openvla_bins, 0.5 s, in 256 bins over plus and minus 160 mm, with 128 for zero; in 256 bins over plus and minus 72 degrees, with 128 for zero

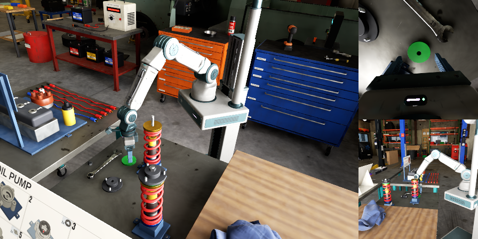R -248 169 1259, -7 85 52, -28 -51 81, 88. Base. Camera 868, 7 -85 -52

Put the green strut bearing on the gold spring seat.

126 139 136 128 128 128 204 128 128 128
